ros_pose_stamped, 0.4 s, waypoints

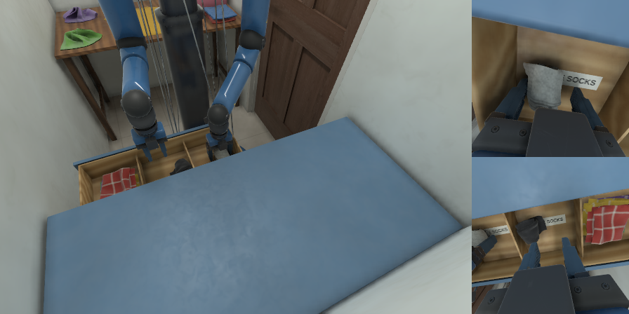R 294 -243 806, 0 0 -100, 0 -100 0, 40. L 272 -4 663, -1 0 -100, -1 -100 0, 76. Base. Camera 850 -210 1444, -55 27 -79, 41 91 2
right_pose: {position: {x: 0.2942, y: -0.2432, z: 0.8059}, orientation: {x: 1.000, y: -0.001, z: -0.001, w: 0.001}}
right_gripper: {position: 0.0403}
left_pose: {position: {x: 0.2719, y: -0.0042, z: 0.6626}, orientation: {x: 1.000, y: -0.003, z: -0.003, w: 0.000}}
left_gripper: {position: 0.0763}
base: {forward: 0.0000, left: 0.0000, turn_left: 0.000}

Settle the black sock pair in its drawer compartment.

right_pose: {position: {x: 0.2943, y: -0.2432, z: 0.8059}, orientation: {x: 1.000, y: -0.001, z: -0.001, w: 0.001}}
left_pose: {position: {x: 0.2720, y: -0.0021, z: 0.6886}, orientation: {x: 1.000, y: 0.002, z: -0.002, w: 0.000}}
base: {forward: 0.0000, left: -0.0001, turn_left: 0.000}
